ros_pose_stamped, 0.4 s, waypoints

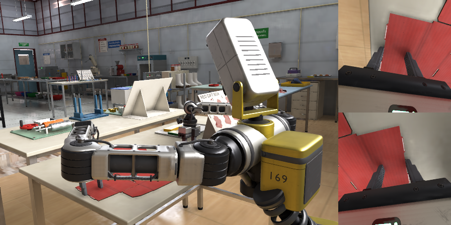R 491 -240 14, 1 6 -100, -1 -100 -6, 52. L 495 282 14, 0 -6 -100, 0 -100 6, 51. Base. Camera -320 743 432, 68 -71 -18, -73 -68 -3
right_pose: {position: {x: 0.4907, y: -0.2402, z: 0.0142}, orientation: {x: -1.000, y: 0.007, z: -0.005, w: 0.028}}
right_gripper: {position: 0.0515}
left_pose: {position: {x: 0.4948, y: 0.2824, z: 0.0142}, orientation: {x: 1.000, y: -0.002, z: 0.002, w: 0.030}}
left_gripper: {position: 0.0513}
base: {forward: 0.0000, left: 0.0000, turn_left: 0.000}

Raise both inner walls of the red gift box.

right_pose: {position: {x: 0.4593, y: -0.2270, z: 0.0131}, orientation: {x: -0.999, y: 0.006, z: -0.003, w: 0.036}}
right_gripper: {position: 0.0501}
left_pose: {position: {x: 0.4641, y: 0.2869, z: 0.0141}, orientation: {x: 0.999, y: -0.006, z: -0.001, w: 0.035}}
left_gripper: {position: 0.0500}
base: {forward: -0.0001, left: 0.0000, turn_left: 0.000}
